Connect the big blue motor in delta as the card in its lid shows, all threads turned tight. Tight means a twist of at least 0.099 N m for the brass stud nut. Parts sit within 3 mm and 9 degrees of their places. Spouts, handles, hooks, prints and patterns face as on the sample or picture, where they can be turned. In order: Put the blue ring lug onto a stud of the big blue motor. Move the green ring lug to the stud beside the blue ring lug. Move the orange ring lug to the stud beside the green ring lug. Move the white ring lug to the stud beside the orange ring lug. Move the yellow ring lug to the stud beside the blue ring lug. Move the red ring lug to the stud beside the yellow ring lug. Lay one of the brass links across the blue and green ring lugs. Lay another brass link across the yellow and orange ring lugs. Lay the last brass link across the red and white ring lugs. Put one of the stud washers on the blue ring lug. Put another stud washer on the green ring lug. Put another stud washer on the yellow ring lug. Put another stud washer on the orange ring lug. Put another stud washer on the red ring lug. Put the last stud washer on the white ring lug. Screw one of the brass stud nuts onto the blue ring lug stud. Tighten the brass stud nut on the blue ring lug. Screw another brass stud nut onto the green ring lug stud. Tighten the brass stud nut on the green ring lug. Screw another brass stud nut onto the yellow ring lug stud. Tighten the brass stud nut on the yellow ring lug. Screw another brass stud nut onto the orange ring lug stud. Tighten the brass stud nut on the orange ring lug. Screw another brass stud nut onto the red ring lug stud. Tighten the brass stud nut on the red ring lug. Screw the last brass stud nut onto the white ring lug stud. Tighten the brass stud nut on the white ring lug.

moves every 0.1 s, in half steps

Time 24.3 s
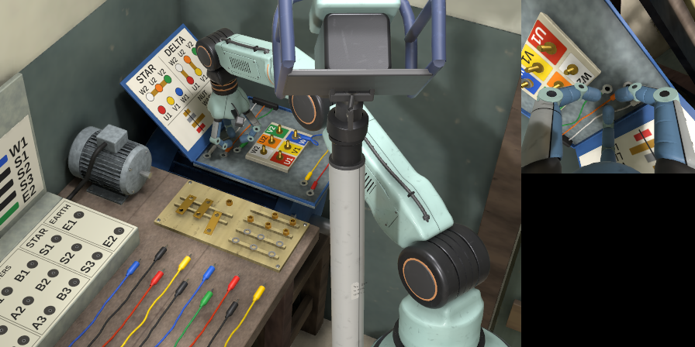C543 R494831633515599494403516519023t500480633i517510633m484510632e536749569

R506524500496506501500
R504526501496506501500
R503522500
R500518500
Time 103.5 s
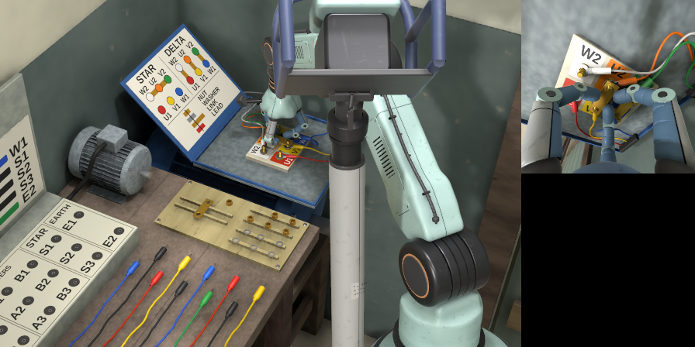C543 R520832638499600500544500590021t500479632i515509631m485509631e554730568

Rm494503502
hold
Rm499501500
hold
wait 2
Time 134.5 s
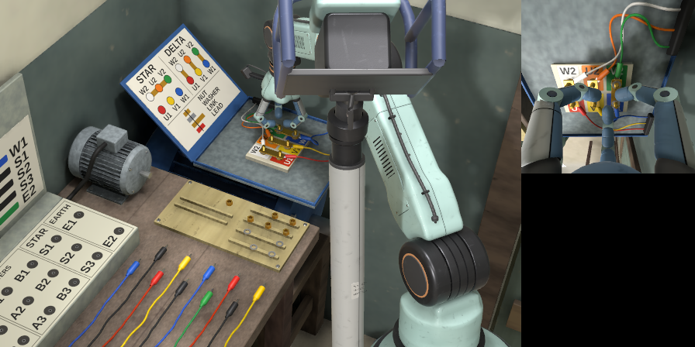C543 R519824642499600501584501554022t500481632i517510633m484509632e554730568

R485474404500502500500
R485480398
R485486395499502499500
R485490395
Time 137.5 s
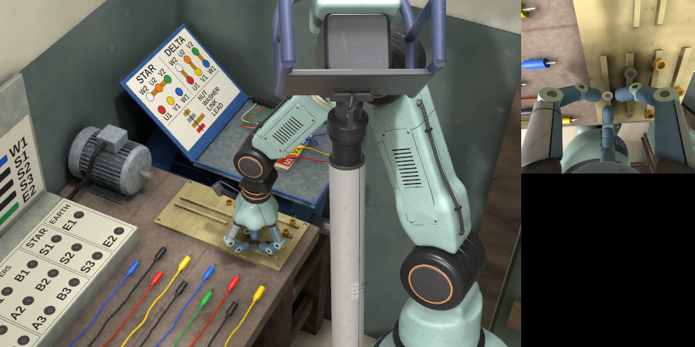C543 R505833553499600501588500547022t500481632i517510633m484509632e555702530

R500510500
R500506500
R500504500
Rm499501501
Rm499501502
hold
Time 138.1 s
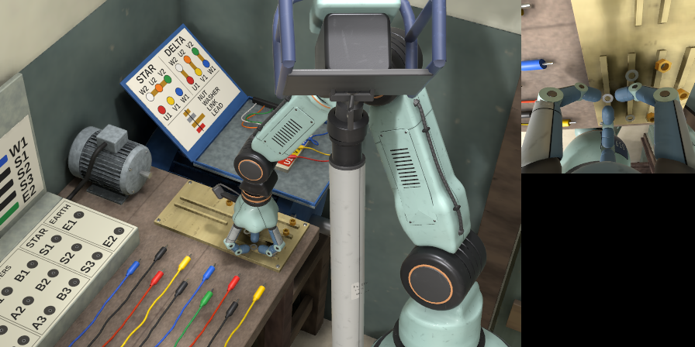C543 R505834553499600501588500547022t500481632i517510633m484509631e554703531

Rt500505500i496497500m502499502
R500502500m503499502
R500500500t500504500i496498500m503498501
Rt500504500i495498500m503498501
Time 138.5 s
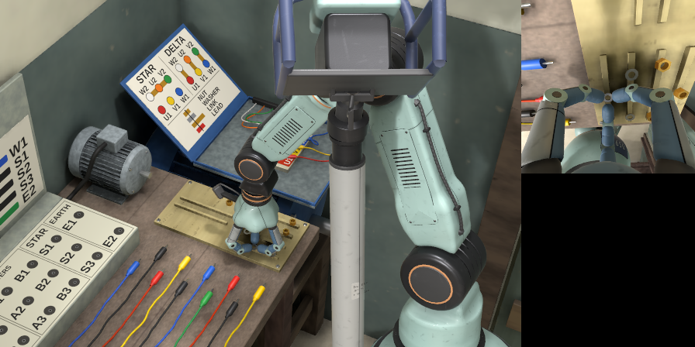C543 R505834553499600501588500547014t500486632i513507633m487508632e554702531

Rt500504500i495498500m504498501
Rt500504500i496497500m504498501
Rt500500499i499499499m501500500
Rt500502498i496498497m503498498
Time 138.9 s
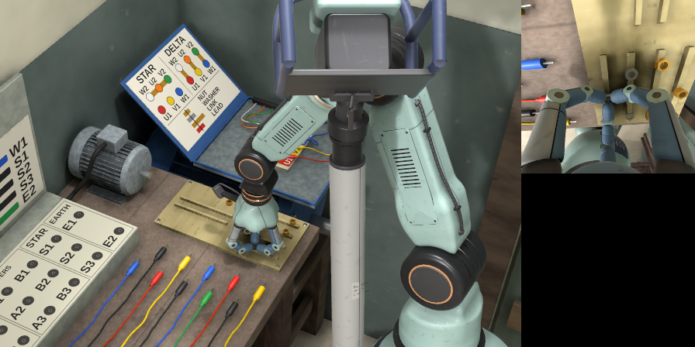C543 R505834553499600501588501547010t500487633i511506633m488507633e555702530

Rt500503497i495497495m504498496
Ri495497496m504498497
hold
hold
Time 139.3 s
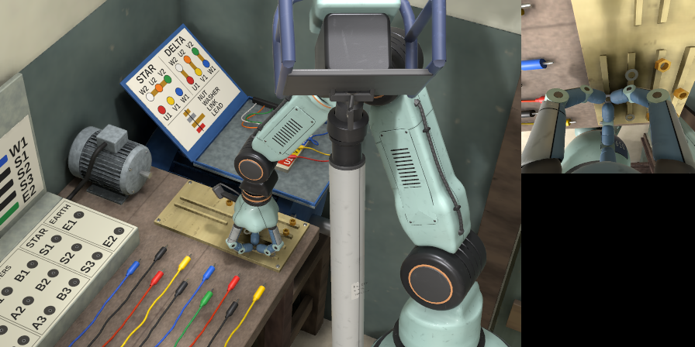C543 R505834553499600501588501547010t500487632i511506633m488507632e554702531

R500494500
R499484501
R499476504
R503470511
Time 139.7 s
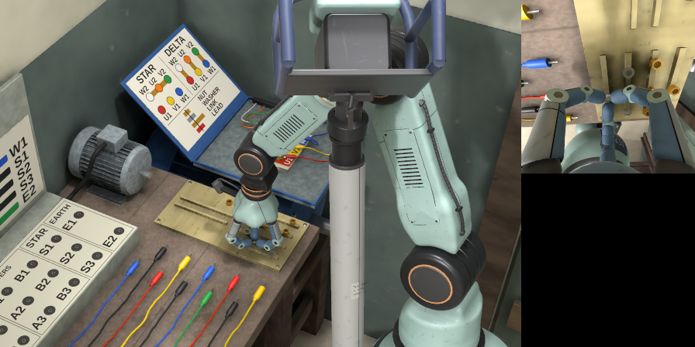C543 R505830554499600501588501547010t500487632i511506633m488507632e556701529

R509468531
R513464555
R518468576
R522474592
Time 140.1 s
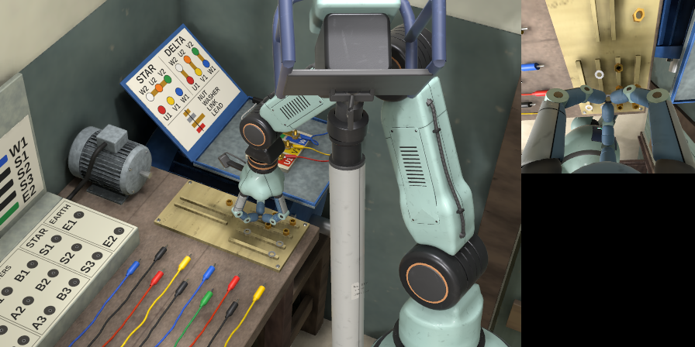C543 R509823567499600500588501547010t500487632i511506633m488507632e561700530

R523480599
R525486603501500499500
R523490602
R523494602
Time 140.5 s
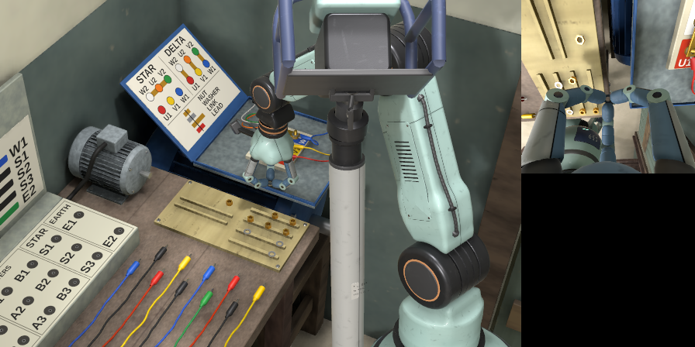C543 R514820590499600500588501547010t500487632i511506633m488507632e561703537

R525498603
R525500603
R525502600
R525506600
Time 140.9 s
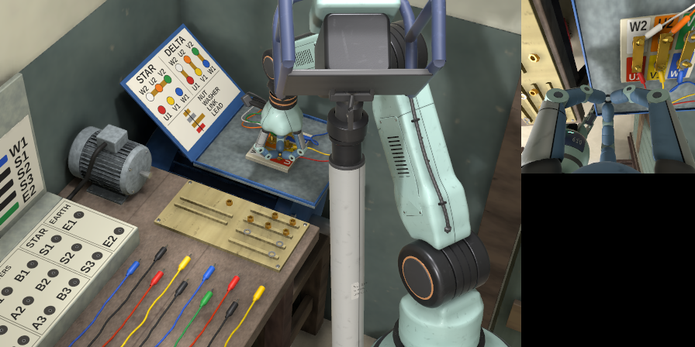C543 R520820612499600500588501547010t500487632i511506633m488507632e559710548

R522512597i496498497m504497497
R521516593
R516520575
R515522556
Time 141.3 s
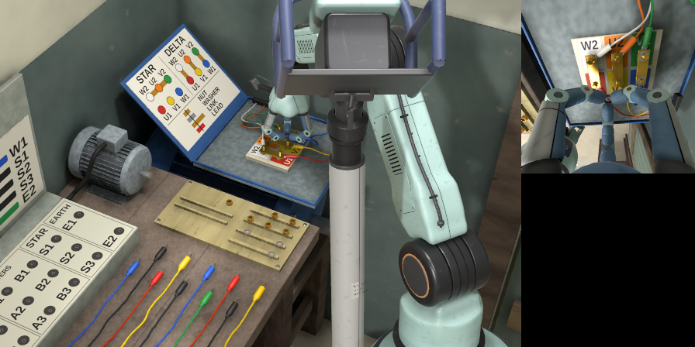C543 R524824631499600500588501547010t500487632i511506633m488507632e558720560

R507522532
R503522514
R501518504
R500512500
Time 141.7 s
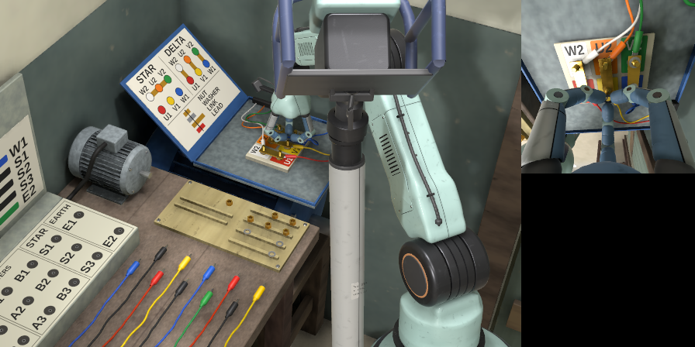C543 R525828634499600500588501547010t500487632i511506633m488507632e557724564

R500506500
hold
hold
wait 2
R497504500
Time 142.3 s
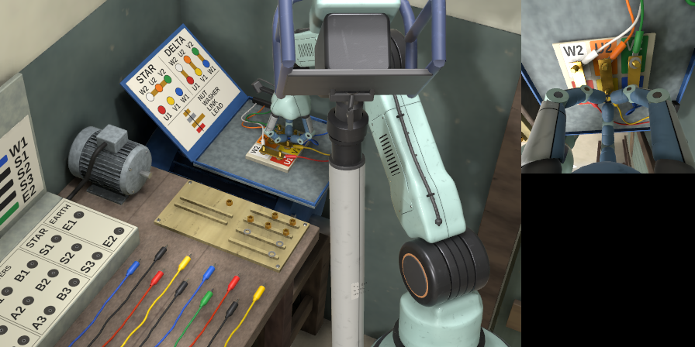C543 R525829634499600500588501547010t500487632i511506633m488507632e557724564

R497508500
R499510501
R500510500
R500508500
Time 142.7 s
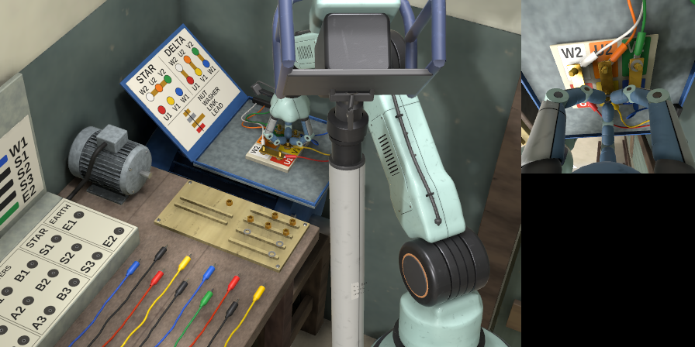C543 R525831634499600500588501547010t500487632i511506633m488507632e557725565

hold
R500502500
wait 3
Rt500502499i498499499m502498499
Rt500499500i499500500m501500500
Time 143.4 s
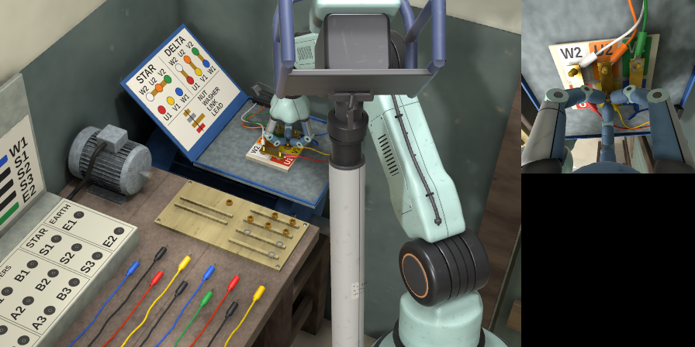C543 R525831634499600500588501547010t500487632i511506633m488507632e557725565

Rt500498500i502501500m498501500
Rt500495500i504502500m496502500
Rt500494500i506503500m496503500
Rm497502500
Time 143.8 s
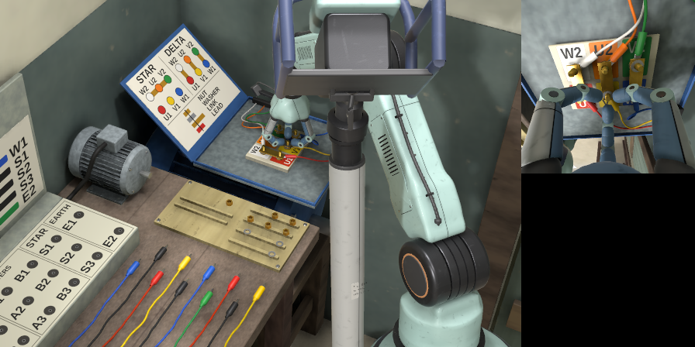C543 R525831634499600500588501547019t500482632i515509633m485509632e557725565

hold
hold
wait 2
R501488499
R500474494500498500500
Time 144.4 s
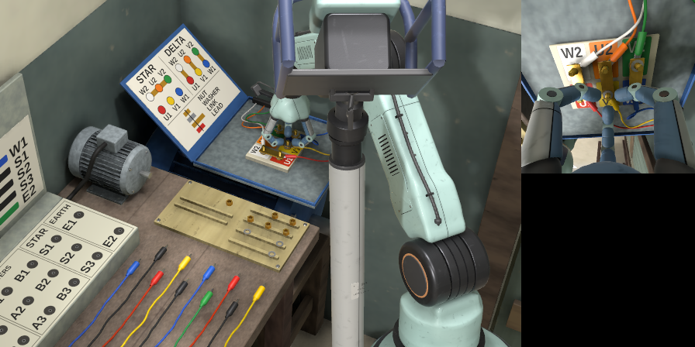C543 R525830634499600500588501547022t500481632i516509633m484509632e557725565

R498466476500492500500
R495462453500484500500
R495464428500476500500
R495472411500470500500
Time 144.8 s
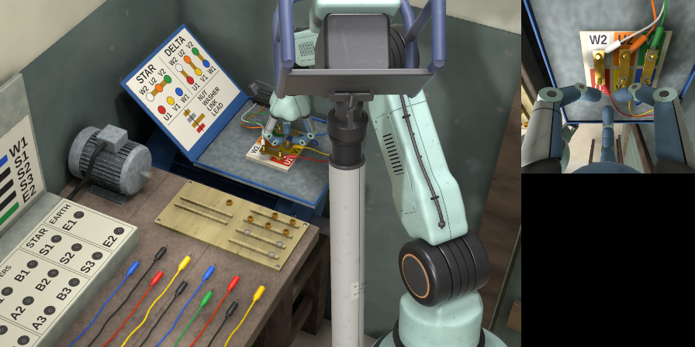C543 R524822624499600501582501557022t500481632i517510633m484509632e559716556

R494480401500468500500
R494486398499468499500
R494492398499468499500
R492496397499468499500
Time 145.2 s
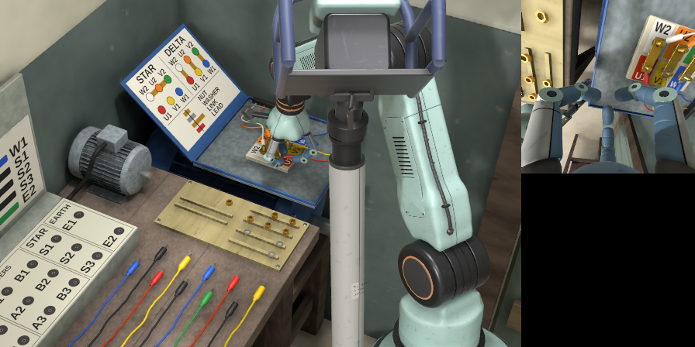C543 R523819602499600501566500575022t500481632i517509633m484509632e562705543

R494498398499468499500
R494500398497468500500
R494504398497468500500
R494508398499468501500
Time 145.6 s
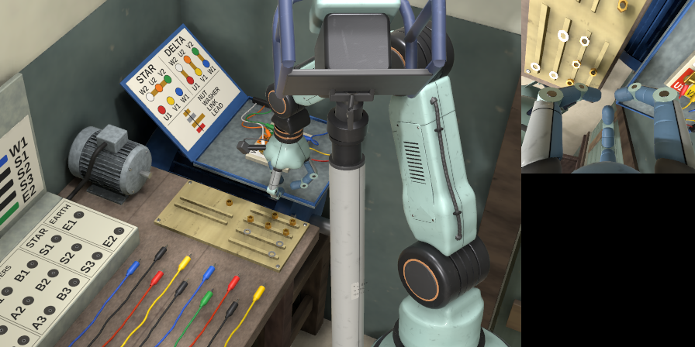C543 R521819579499600500545500589022t500481632i517509633m484509632e566699531

R492512402499468501500
R494514410499468499500
R495518428499468499500
R495522445499470501500
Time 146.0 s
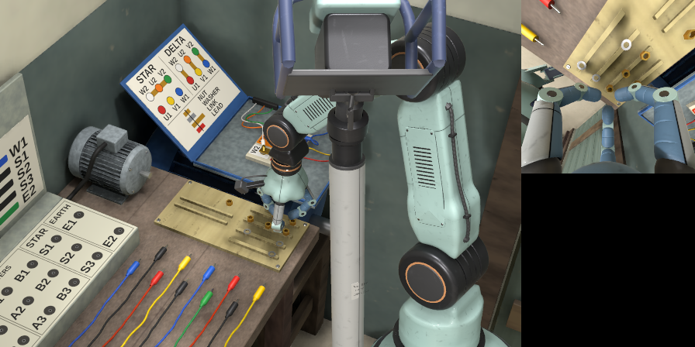C543 R520822560500600501522500598022t500481632i517509633m484509632e569696525

R495524468499468501500
R498522487499470499500
R500518497499474499500
R500512500499480501500
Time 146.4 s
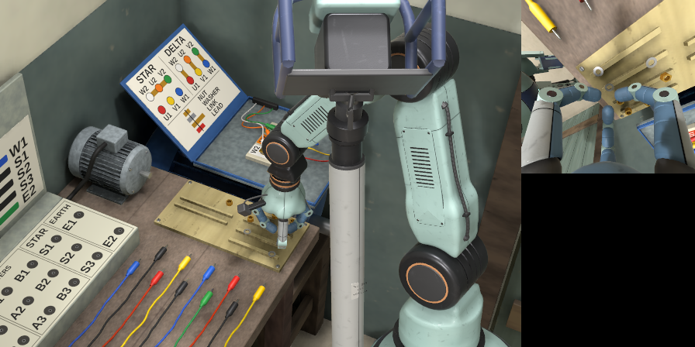C543 R519827555500600500499500600022t500481632i517509633m484509632e566697526

R500506500
R500502500500498500500
hold
hold
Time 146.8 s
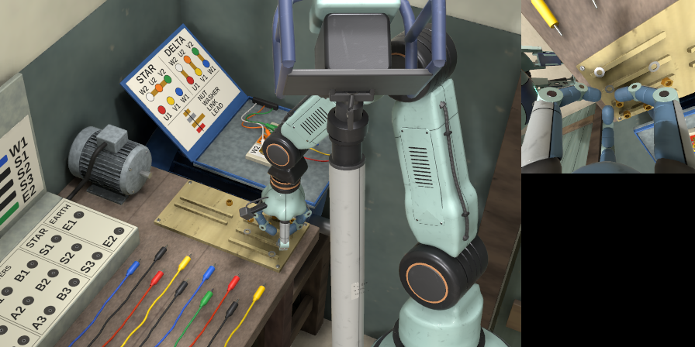C543 R519828555499600499495501600022t500481632i517509633m484509632e566697526

hold
R499506501500498500500
R497516503
R497520503
R499520501
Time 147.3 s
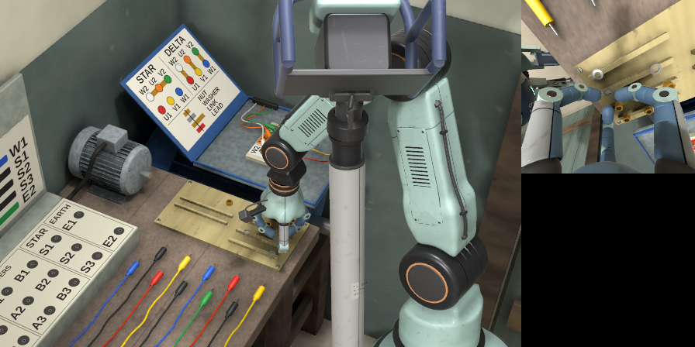C543 R519831556499600499494501600022t500481632i517509633m484509632e564699528

R500516500
R500514500500498500500
R499510501
R500506500
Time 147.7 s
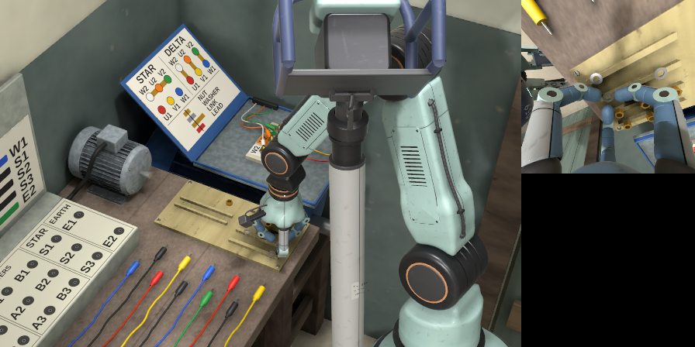C543 R519834556499600499493501600022t500481632i517509633m484509632e561700530

R500502500
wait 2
Rt500506500i496498500m504498500
R500500500
Ri496498500
